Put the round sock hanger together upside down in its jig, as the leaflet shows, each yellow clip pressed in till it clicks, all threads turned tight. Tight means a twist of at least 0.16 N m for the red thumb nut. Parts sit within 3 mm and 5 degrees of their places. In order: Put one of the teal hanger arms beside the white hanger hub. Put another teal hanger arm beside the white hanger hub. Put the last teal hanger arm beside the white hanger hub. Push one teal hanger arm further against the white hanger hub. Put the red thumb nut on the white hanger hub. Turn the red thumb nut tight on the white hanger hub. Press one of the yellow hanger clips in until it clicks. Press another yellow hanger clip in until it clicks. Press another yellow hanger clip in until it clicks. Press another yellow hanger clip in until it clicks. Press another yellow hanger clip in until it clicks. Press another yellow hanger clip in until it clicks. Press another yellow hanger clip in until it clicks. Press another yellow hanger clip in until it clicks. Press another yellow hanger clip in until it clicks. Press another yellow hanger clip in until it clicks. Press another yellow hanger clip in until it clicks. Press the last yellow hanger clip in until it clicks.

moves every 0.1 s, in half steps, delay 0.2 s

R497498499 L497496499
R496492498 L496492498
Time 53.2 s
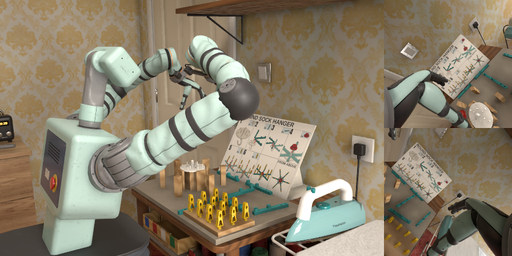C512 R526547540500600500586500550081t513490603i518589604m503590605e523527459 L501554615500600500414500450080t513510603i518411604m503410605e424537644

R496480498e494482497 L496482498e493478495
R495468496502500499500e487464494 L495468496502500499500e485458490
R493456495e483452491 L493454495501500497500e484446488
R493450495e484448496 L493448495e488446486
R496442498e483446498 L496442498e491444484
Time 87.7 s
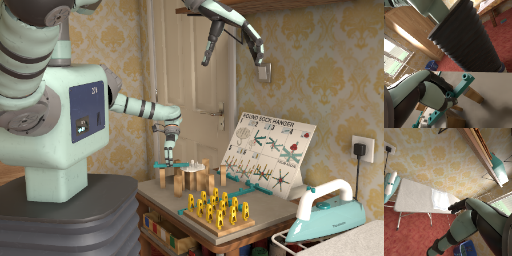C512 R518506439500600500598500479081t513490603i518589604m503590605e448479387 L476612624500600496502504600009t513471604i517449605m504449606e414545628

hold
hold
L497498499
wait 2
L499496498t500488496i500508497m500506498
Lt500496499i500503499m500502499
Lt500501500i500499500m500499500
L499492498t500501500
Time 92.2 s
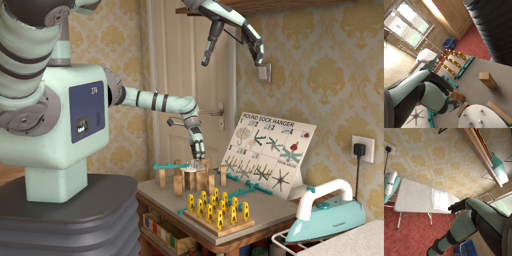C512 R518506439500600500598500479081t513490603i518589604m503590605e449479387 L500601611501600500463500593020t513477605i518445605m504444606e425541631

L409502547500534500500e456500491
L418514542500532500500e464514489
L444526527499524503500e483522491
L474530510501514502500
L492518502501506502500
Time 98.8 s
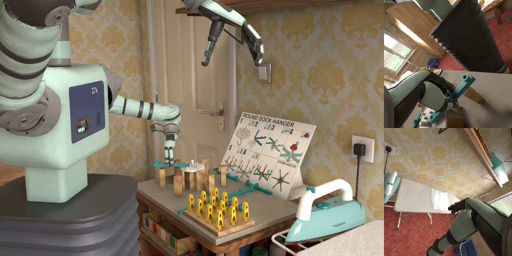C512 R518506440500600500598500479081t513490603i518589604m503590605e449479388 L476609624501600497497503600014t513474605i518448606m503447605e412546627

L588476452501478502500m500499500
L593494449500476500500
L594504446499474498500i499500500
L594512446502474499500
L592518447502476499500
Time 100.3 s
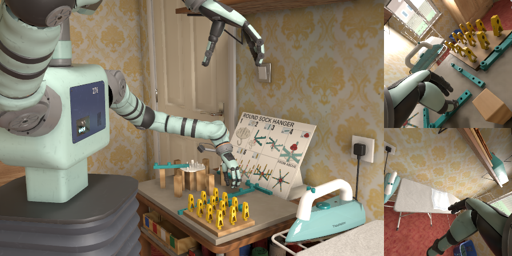C512 R518506439500600500598500479081t513490603i518589604m503590605e448479387 L533625593499600499448500585019t513477605i517445605m503445605e452564620

hold
hold
hold
hold
L494472501
L485446506
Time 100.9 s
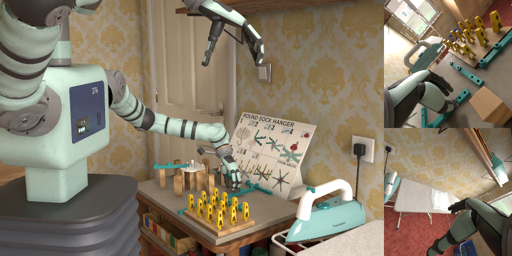C512 R518506439500600500598500479081t513490603i518589604m503590605e448479387 L533626593500600499448500585019t513477605i517445605m503445605e452565619

L463434516
L442430528
L427436537500500500500
L418446542
L413454545501510502500
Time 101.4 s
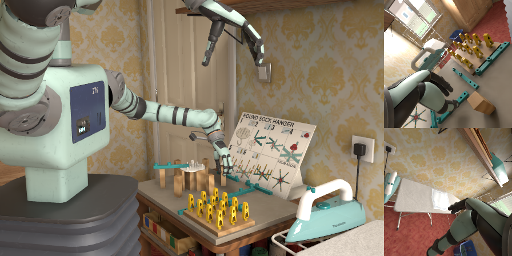C512 R518506439500600500598500479081t513490603i518589604m503590605e448479387 L524611598501600500448500585019t513477605i517445605m503445605e444555626

L411462546499522503500
L411470546499530503500
L409478547501534502500
L406484549500536500500
L406490549499536503500
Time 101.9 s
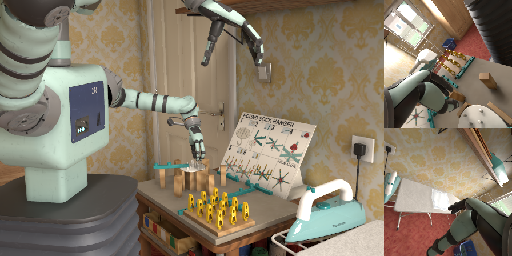C512 R518506439500600500598500479081t513490603i518589604m503590605e449479387 L500601611501600500463500593019t513477605i517445605m503445605e424543630

L409502547499536503500
L418514542501534502500
L444526527501524502500
L475530512499514503500
L490518503
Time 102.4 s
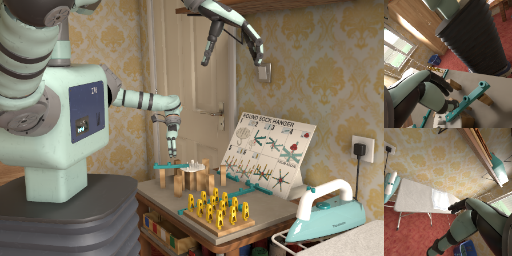C512 R518506439500600500598500479081t513490603i518589604m503590605e449479387 L477602624501600500494500600019t513477605i517445605m503445605e412540629

hold
L499498498
hold
hold
hold
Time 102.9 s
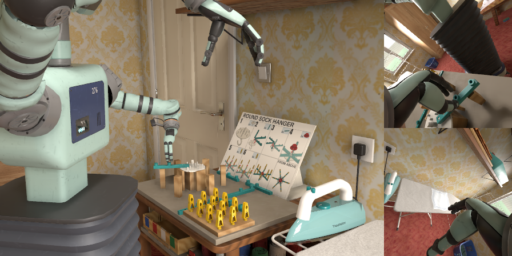C512 R518506439500600500598500479081t513490603i518589604m503590605e448479387 L475606625500600499498501600019t513477605i517445605m503445605e412542628

hold
L498510497
L499524494
L499526494
L498520497
L497510499
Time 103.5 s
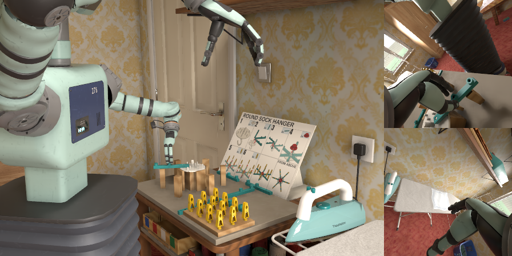C512 R518506439500600500598500479081t513490603i518589604m503590605e449479387 L475609624500600499498501600019t513477605i517445605m503445605e412544628

hold
hold
hold
Lt500495500i500505500m500505500
L499498498
Lt500495500i500506500m500505500
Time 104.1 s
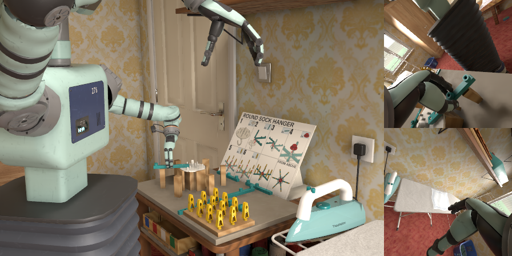C512 R518506439500600500598500479081t513490603i518589604m503590605e448479387 L475612624500600500498500600019t513477605i517445605m503445605e412547627

Lt500495500i500506500m500505500
Lt500496499i500503499m500501500
Lt501490496i500506497m500502498
Lt502483494i500509496m501504498
L497494499t502483494m501505498
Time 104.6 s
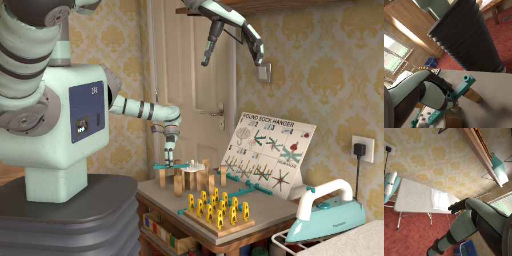C512 R518506439500600500598500479081t513490603i518589604m503590605e449479387 L475612624500600500498500600011t513473605i518450606m503450606e413547627

L497482499i499510496
L498468497502498499500m500506497
L499464494
L499472494502500499500
L498494497502500499500
